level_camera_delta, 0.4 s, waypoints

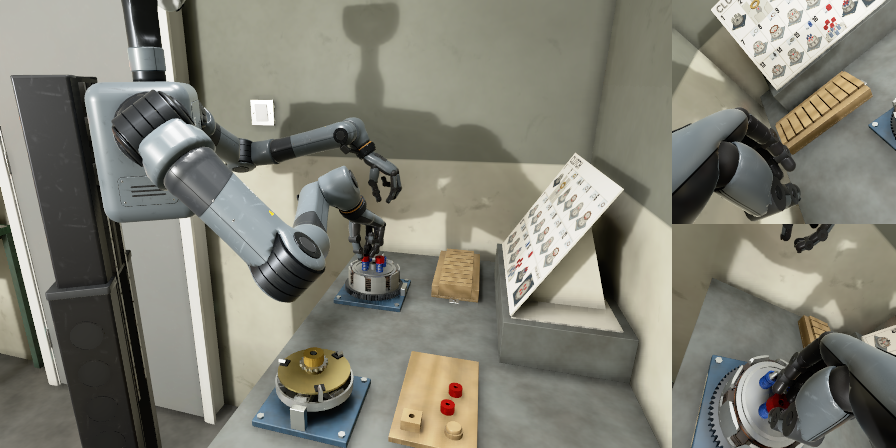R 66 404 1046, -1 100 0, 71 1 70, 13, tips 16 33 123, 25 63 125, 6 62 124, -13 40 60. L 139 319 1284, 0 100 1, -95 0 30, 13, tips 17 -32 124, 25 -62 124, 6 -61 124, -13 -40 66. Base. Camera 524, 0 30 95, 100 1 0

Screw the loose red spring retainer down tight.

R501498502500594499501t499499500i500501500m500501500r500501500 L500500501500500500501t500500500i500500500m500500500r500500500 B500500500
